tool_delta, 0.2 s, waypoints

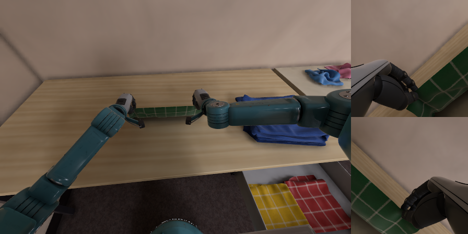R 96 425 450, -4 89 45, -9 -45 89, 0, tips 15 43 122, 23 54 124, 4 54 124. L -195 426 423, -5 89 45, 8 45 -89, 0, tips 17 -44 123, 24 -55 125, 4 -53 123. Base. Head -6 49. Camera 1329, 0 75 66, 100 0 0

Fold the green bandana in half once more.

R500434520503500500500t504520490i497486493m501494497 L499566519498501500500t501479490i496514494m500504498 B499500500
